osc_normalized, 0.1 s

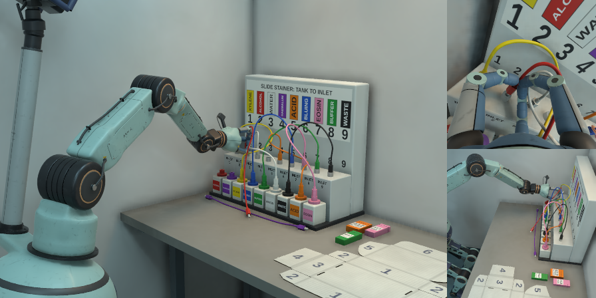R 787 267 212, 98 10 -15, 10 -99 0, 2, tips 0 -14 132, 2 2 133, -8 6 132. Base. Camera -595 -1218 610, 63 75 -21, 76 -65 0

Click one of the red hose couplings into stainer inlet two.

[0.008, -0.004, -0.012, 0.007, 0.005, -0.001, 1.00, 0.000, 0.000, 0.000, 0.000, 0.000, 0.000, 0.000, 0.000, 0.000, 0.000, 0.000, 0.000]
